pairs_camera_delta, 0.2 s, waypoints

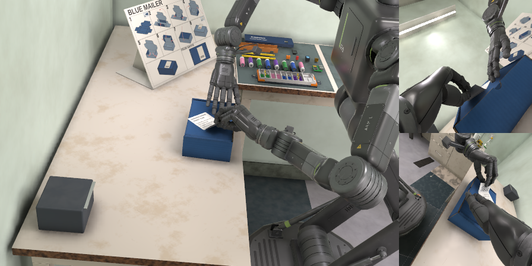R 83 -97 1645, -10 82 57, -7 56 -82, 29, tips 55 104 74, 27 143 96, 4 153 102, -18 145 98, -40 124 84. L 61 -32 1468, -80 17 58, 32 93 17, 0, tips 15 -41 124, 24 -51 125, 7 -53 125, -10 -41 57, -21 -41 52. Base. Camera 1694, 9 -83 -55

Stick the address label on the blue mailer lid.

R: position x=+1 y=+5 z=+5 rotation rx=+2.8 ry=+0.4 rz=-0.9 grip=-15 thumb thumb_x=+0 thumb_y=+0 thumb_z=+0 index index_x=+0 index_y=+1 index_z=+0 middle middle_x=+1 middle_y=-10 middle_z=+10 ring ring_x=+0 ring_y=+0 ring_z=+0 little little_x=+0 little_y=+0 little_z=+1 | L: position x=-2 y=-4 z=+0 rotation rx=+0.0 ry=-0.1 rz=+0.0 thumb thumb_x=+1 thumb_y=-12 thumb_z=-5 index index_x=-1 index_y=+4 index_z=-2 middle middle_x=-1 middle_y=+6 middle_z=-3 ring ring_x=+0 ring_y=+0 ring_z=+0 little little_x=+0 little_y=+0 little_z=+0 | base forward=+0 left=+0 turn_left=+0.0
